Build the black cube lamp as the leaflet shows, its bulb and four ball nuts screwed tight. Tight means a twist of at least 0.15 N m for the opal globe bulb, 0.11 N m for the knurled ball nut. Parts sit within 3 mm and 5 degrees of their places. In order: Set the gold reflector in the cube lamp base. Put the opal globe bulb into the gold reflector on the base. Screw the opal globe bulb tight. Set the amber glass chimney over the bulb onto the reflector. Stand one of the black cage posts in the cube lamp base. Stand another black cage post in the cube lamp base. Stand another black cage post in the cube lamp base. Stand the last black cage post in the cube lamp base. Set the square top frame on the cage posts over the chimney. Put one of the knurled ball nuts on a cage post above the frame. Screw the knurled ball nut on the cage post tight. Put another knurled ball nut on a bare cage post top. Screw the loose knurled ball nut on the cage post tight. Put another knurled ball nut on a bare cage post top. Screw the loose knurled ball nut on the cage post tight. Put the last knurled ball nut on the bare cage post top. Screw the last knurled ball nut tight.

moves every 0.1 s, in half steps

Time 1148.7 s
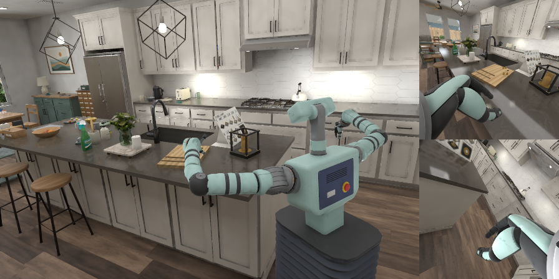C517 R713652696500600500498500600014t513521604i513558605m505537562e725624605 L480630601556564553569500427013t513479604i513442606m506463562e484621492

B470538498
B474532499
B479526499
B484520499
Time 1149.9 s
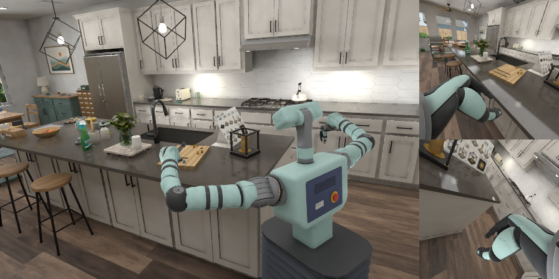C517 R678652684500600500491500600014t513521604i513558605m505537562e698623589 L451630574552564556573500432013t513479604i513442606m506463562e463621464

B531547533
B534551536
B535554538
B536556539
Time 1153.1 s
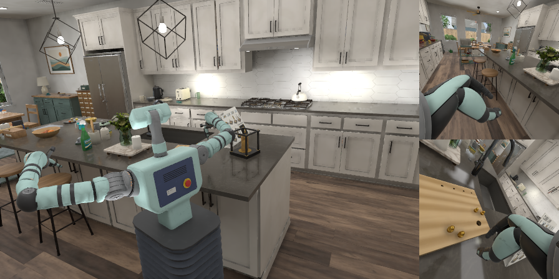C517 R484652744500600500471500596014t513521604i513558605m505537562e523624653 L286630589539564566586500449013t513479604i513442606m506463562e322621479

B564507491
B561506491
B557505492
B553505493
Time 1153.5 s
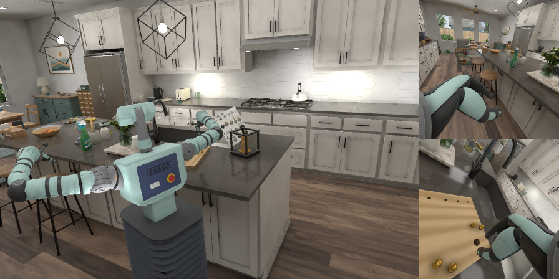C517 R468652759500600500473500596014t513521604i513558605m505537562e504624668 L266630609541564565585500447013t513479604i513442606m506463562e299621499

B548505493
B542505494
B536504495
B530503496
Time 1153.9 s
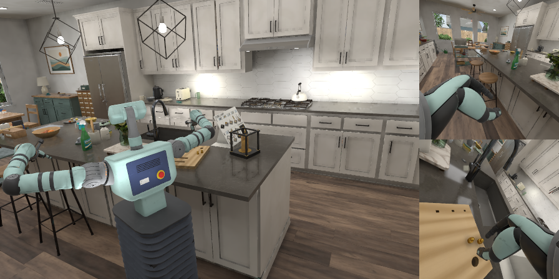C517 R458652769500600500475500597014t513521604i513558605m505537562e491624678 L253630623542564564584500445013t513479604i513442606m506463562e283621513

B523502497
B516501498
B509501499
hold
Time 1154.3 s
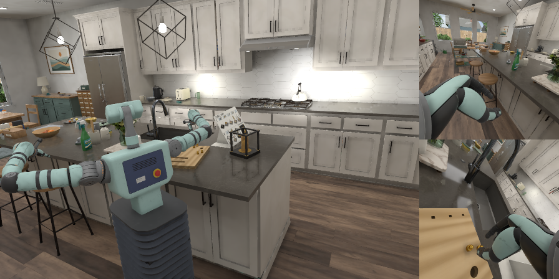C517 R455653773500600500475500597014t513521604i513558605m505537562e486624683 L249630628542564564583500445013t513479604i513442606m506463562e277621519

hold
hold
hold
hold
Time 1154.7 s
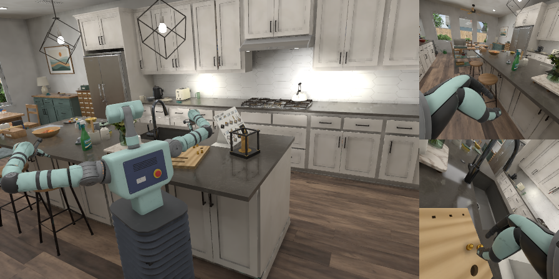C517 R455652773500600500475500597014t513521604i513558605m505537562e486624683 L250630627542564564583500445013t513479604i513442606m506463562e277621519

hold
hold
hold
hold
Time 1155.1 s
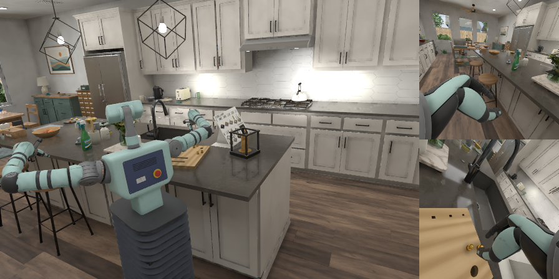C517 R455652773500600500475500597014t513521604i513558605m505537562e486624683 L249630627542564564583500445013t513479604i513442606m506463562e277621519

Rt500497501i500504501m500500503
Rt500488502i500514502m499502516
Rt500477501i503522501m499518534
Rt500473498i504524498m499540538
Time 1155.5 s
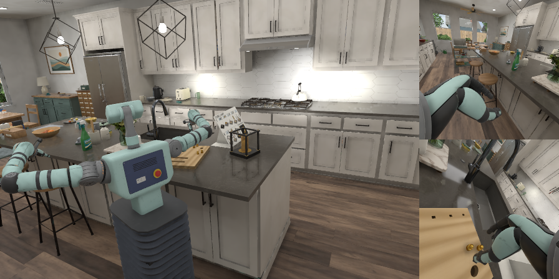C517 R455652773500600500475500597042t512505606i515575607m504544589e486624683 L249630627542564564583500445013t513479604i513442606m506463562e277621519

Rt500479497i503518497m501550525
Ri505510498m501532509
Rm501519500
hold
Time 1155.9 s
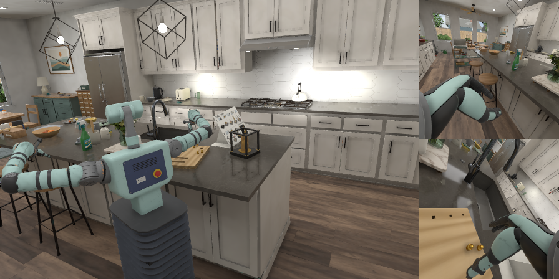C517 R455652773500600500475500597081t512490603i520589604m505587605e486624683 L249630627542564564583500445013t513479604i513442606m506463562e277621519

R500498498t500502501i501498501m500498500
R502512506500498500500t500507501i500493501m500489500
R503528516500494500500t500511501i500488501m500488500
R505548528500490500500t500512501i500488500m500488500
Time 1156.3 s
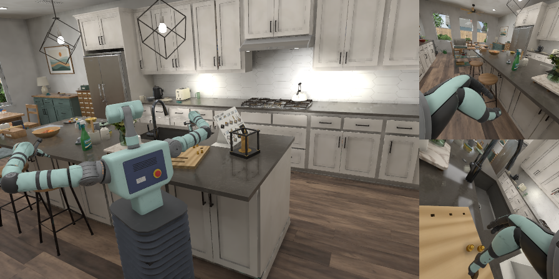C517 R455657776500600500472500596069t512497604i520579606m505577605e485625684 L249630627542564564583500445013t513479604i513442606m506463562e277621519

R506562536502488500500i500490500m500488500
R504566536502488500500t500506499i500489500m500488500
R503566528502490500500t500503498i500489500m500488500
R501552516502494500500t500507499i500489500m500495500
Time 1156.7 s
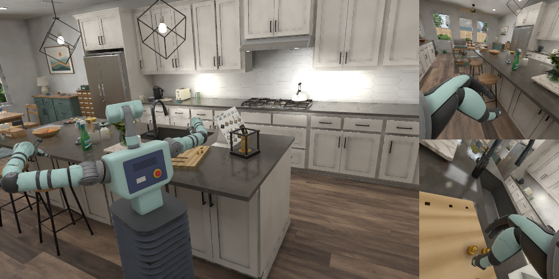C517 R456672783499600500464500593046t512506605i520566606m505563605e477635690 L249630628542564564583500445013t513479604i513442606m506463562e277621519

R502538506t500510500i500495500m500495500
R502518498t500512500i500495500
Rt500502500
Rt501507499i499493499m500495499
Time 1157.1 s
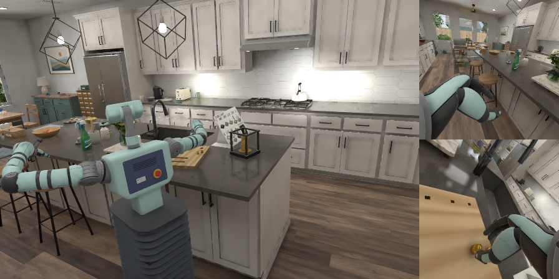C517 R456676783500600500464500593032t512515605i520560606m505560605e476639690 L249630627542564564583500445013t513479604i513442606m506463562e277621519

R500496498t500503500i500499500m501500500 L500498498
Rt501506499i500498499m500498499
Rt500501500i500503500m500502500
Ri500502500
hold
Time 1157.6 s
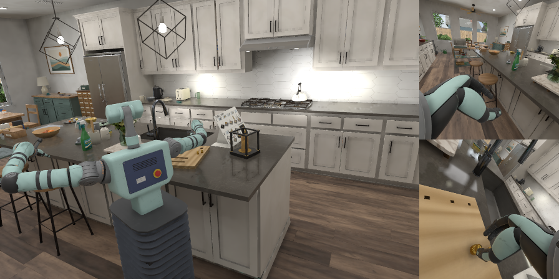C517 R456676784500600500464500593027t513519604i520559605m505559605e476639690 L249630627542564564583500445013t513479604i513442606m506463562e277621519

hold
R504512492
R507528488
R504532490
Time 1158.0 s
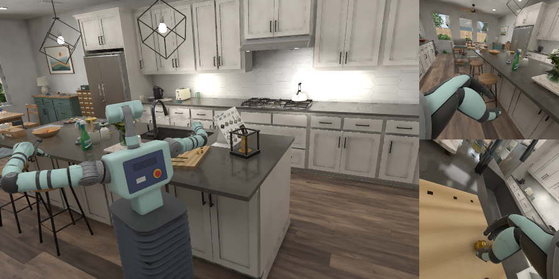C517 R457680782500600500464500593028t513519604i520559605m505559605e477640689 L249630627542564564583500445013t513479604i513442606m506463562e277621519

R502526494
R502514496
hold
R500496498
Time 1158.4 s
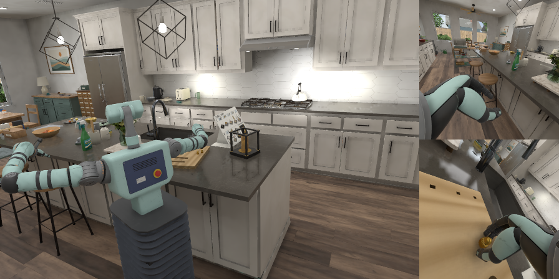C517 R457684782500600500464500593028t513519604i520559605m505559605e477642689 L249630628542564564583500445013t513479604i513442606m506463562e277621519

Rt500502500i500498500m500498500
Rt500504500i500496500m500496500
Rt500504500i500496500
Rt500504500i500496500m500496500
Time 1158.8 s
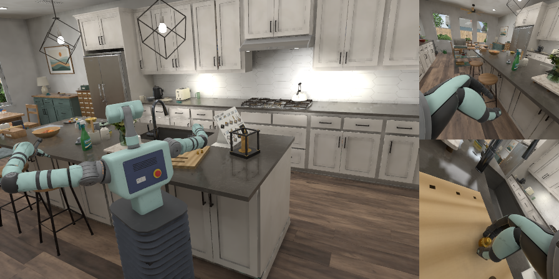C517 R457683782500600500464500593021t513523604i520556605m505556605e477642689 L249630627542564564583500445013t513479604i513442606m506463562e277621519

Rt500503500i500496500m500496500
Rt500503500
Rt500501500i500499500m501500500
Rt500504499i500498499m500499499
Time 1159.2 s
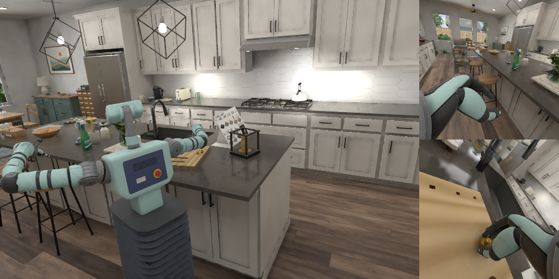C517 R457683782500600500464500593016t513525604i520553605m506553605e477642689 L249630627542564564583500445013t513479604i513442606m506463562e277621519

Rt500508498i499496499m500497499
Rt500509498i499495499m500496499
Rt501509498i499495499m500496499
Ri499494499m500495499
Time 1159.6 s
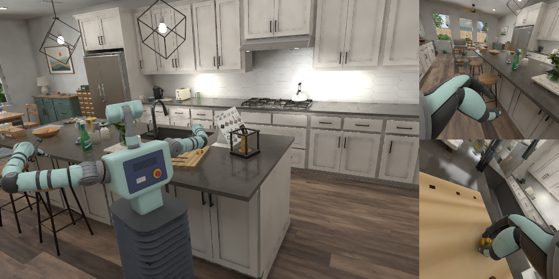C517 R457683782500600500464500593013t513527604i520552605m505552605e477642689 L249630627542564564583500445013t513479604i513442606m506463562e277621519

Rt501509497i499494498
hold
hold
R500482496
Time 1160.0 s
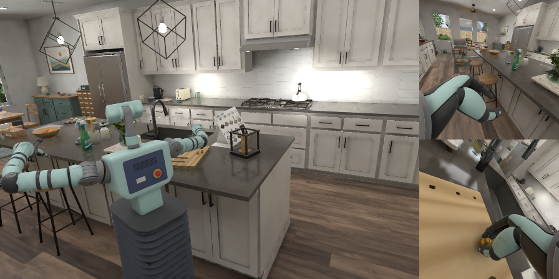C517 R457683782500600500464500593013t513526604i520552605m505552605e477642689 L249630628542564564583500445013t513479604i513442606m506463562e277621519

R500468496
R496456496
R488450495
R462450490
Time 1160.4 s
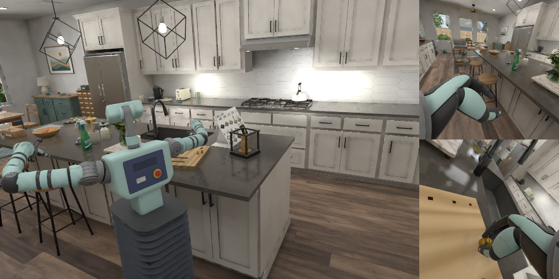C517 R455674782500600500464500593013t513527604i520552605m505552605e478638689 L250630627542564564583500445013t513479604i513442606m506463562e277621519

R435452485500498500500
R419452482500496500500
R411452480
R409450480500498500500
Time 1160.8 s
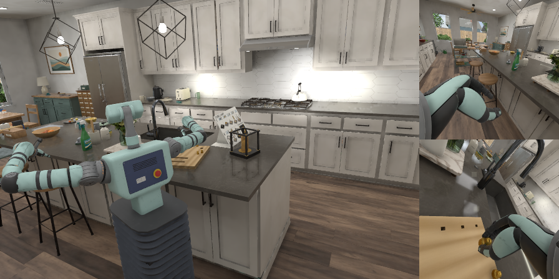C517 R436665778500600500463500593013t513527604i520552605m505552605e476634691 L249630628542564564583500445013t513479604i513442606m506463562e277621519

R411450480500496500500
R411450480
R409450480500496502500
R409450480
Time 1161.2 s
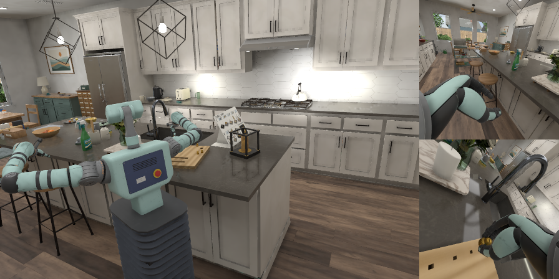C517 R416654775500600500460500592013t513527604i520552605m505552605e469631695 L249630627542564564583500445013t513479604i513442606m506463562e277621519

R411452480500496502500
R411452480
R411450480
R411450480500496500500
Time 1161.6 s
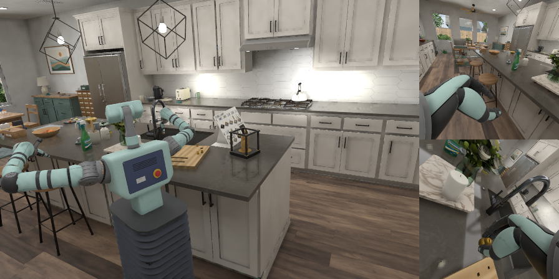C517 R396644771500600500459500591013t513527604i520552605m505552605e457629701 L249630627542564564583500445013t513479604i513442606m506463562e277621519

R411452480t500509498m500495498
R413452480500496502500
R415452480
R425458483
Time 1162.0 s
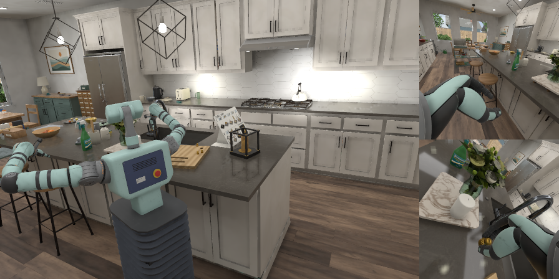C517 R377635767500600500457500590013t513526604i520551605m506551605e440625705 L249630627542564564583500445013t513479604i513442606m506463562e277621519

R439464485502498500500t500509498i500496499
R454472490t500508498i500497499m499496498
R470480493t500507498
R486490495t500506498m500497498
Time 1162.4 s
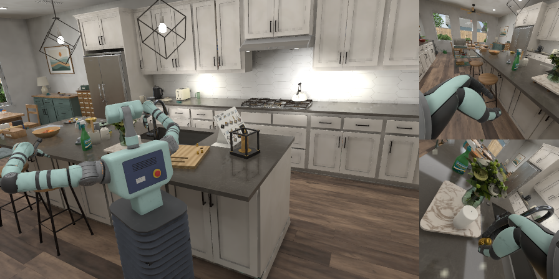C517 R368630765500600500456500590013t513526604i520551605m505551605e430622705 L249630627542564564583500445013t513479604i513442606m506463562e277621519

R496496496t500505499i499498500m500498499
hold
Rt501508497i499496499m500496498
Rt501508498
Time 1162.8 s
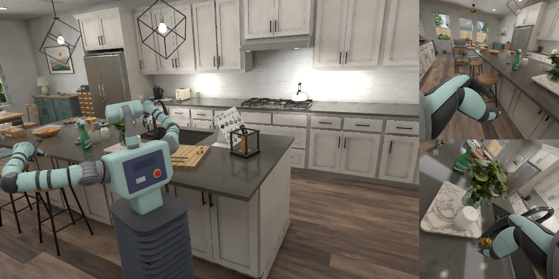C517 R367630765500600500456500590013t513526604i520552605m505552605e430622705 L249630627542564564583500445013t513479604i513442606m506463562e277621519

Rt500506498i500497499m500497499
R504498498t500507498i500497499m500496499
Rt500509498i499496499
Rm500495498
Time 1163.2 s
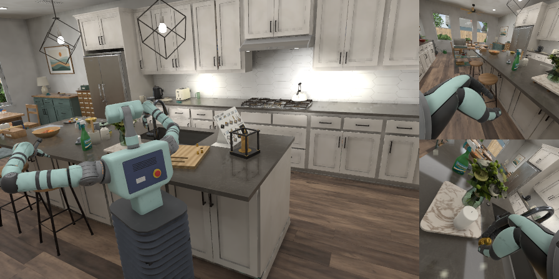C517 R367630765500600500456500590013t513526604i520552605m505552605e430622705 L249630627542564564583500445013t513479604i513442606m506463562e277621519

hold
Rt500507498
R502496498t500506498i500497499m500496498
Rt500504499i500498499m500497499 B499500500
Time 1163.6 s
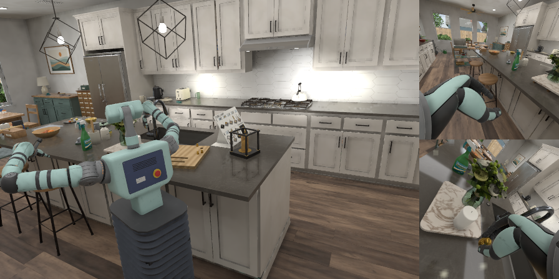C517 R368630765500600500456500590013t513526604i520551605m505552605e430622705 L249630627542564564583500445013t513479604i513442606m506463562e277621519

Rt500503499m500498499 B495499501
Rt500505499 B489498503
Rt500506498i499497499m500497499 B482497505
Rt501509498m500496499 B476496507
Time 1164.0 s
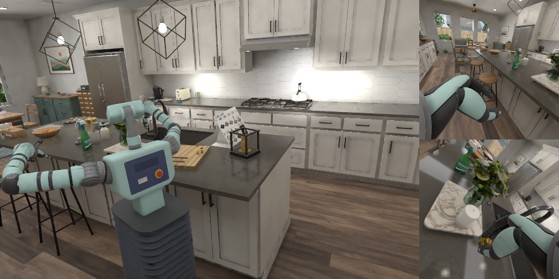C517 R370630762500600500455500589013t513526604i520552605m505552605e433622702 L253630622541564564584500446013t513479604i513442606m506463562e281620515

Ri499496499 B471494508
R506496496t501510497m500495498 B466493509
Rt500509498 B460493511
Rt500507498m500496498 B455492512
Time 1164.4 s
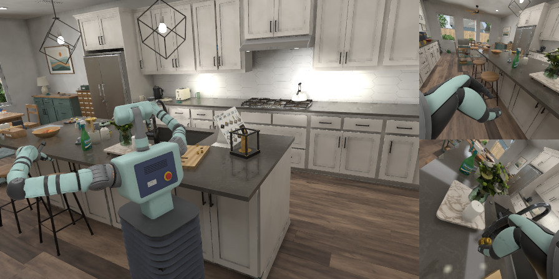C517 R378630751500600500452500588013t513527604i520552605m506552605e442622695 L265630609539564566586500448013t513479604i513442606m506463562e295621503

Rt500506498i499497499 B451490513
Rt500505499m500497499 B446489514
Rt500504499 B443489516
Rt500506499 B439488517
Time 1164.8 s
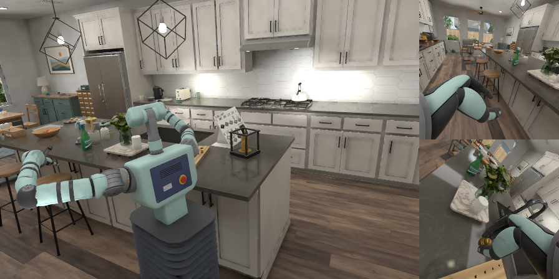C517 R390630736500600500448500586014t513526605i520552605m506552605e456622683 L284630588536564567588500452013t513479604i513442606m506463562e318620485

B436488517
Rt500506498 B434487517
Ri500498500 B432486518
Rt500504499m500498499 B430486519
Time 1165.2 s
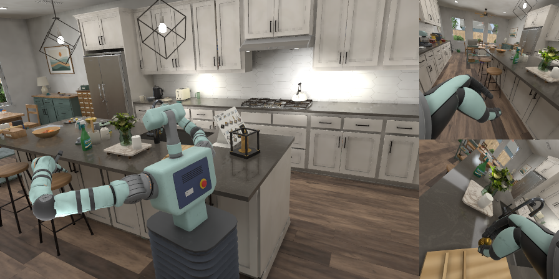C517 R406630718500600500444500583014t513526604i520552605m506552605e474622669 L308630565533564569590500457013t513479604i513442606m506463562e347621464

Rt500505499 B429486520
Rt500506499i499497499m500497499 B428486520
Rt500505499 B428486519
Ri500498499 B429486519
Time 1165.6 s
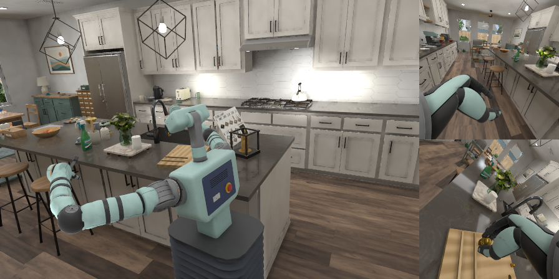C517 R424630699500600501439500579014t513526605i520552605m506552605e495622655 L336630541528564571593500463013t513479604i513442606m506463562e380621442

Rt500503499m500498499 B430486519
Ri500499500 B432487518
Rm500499499 B434487518
Rt500505499i499498500m500498499 B436487518
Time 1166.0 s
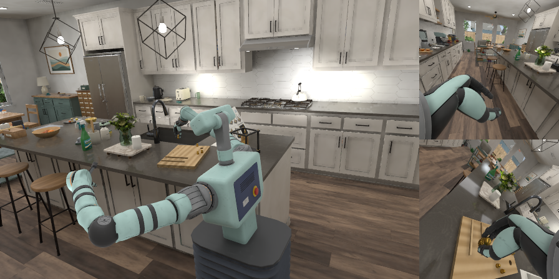C517 R442630683500600500434500576014t513525604i520552606m506552605e515622642 L363630520524564573595500468013t513479604i513442606m506463562e413621424

B439488517
Rt500504499 B442489515
B446490514
R500498500 B450491513
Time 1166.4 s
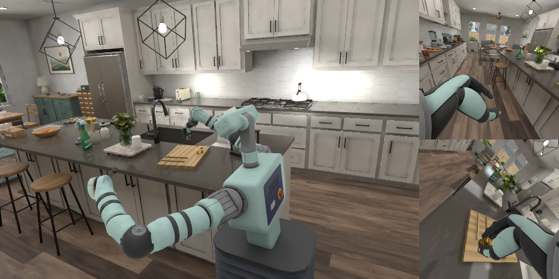C517 R458630671500600500431500572014t513526604i520552606m506552605e533622633 L387630504521564574596500472013t513479604i513442606m506463562e442621410

B455491512
B460492511
B465494510
B470495508
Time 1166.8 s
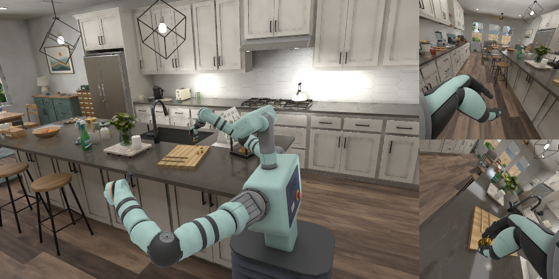C517 R469630663500600500429500570014t513526604i520552606m506552605e546622627 L403630493518564574597500476013t513479604i513442606m506463562e462621401

B476495506
B482496505
B488498504
B494499502
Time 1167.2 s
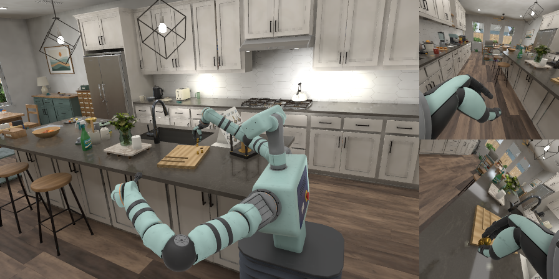C517 R474630659500600500428499569014t513526604i520552606m506552605e552622624 L410630489517564575597501477013t513479604i513442606m506463562e472621397

B498497499
B500489494
B500477489
R512500509498500500500 B500466484
